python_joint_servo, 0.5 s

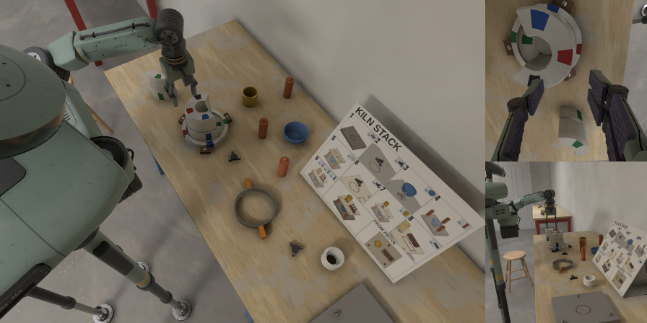R joints -79 105 64 122 -117 -103 -116, 572 91 996, 0 1 -100, -92 39 0, 57. Torso joints 618. Base. Camera 121 -485 1788, 41 30 -86, 62 -79 1
arm.servo_j([-1.383, 1.828, 1.110, 2.129, -2.036, -1.804, -2.033])
arm.gripper.move(0.057)
torso.move(0.618)
base.move(0.000, 0.000, 0.000)

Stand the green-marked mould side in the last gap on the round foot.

arm.servo_j([-1.517, 1.862, 1.223, 1.887, -1.962, -1.795, -2.282])
arm.gripper.move(0.058)
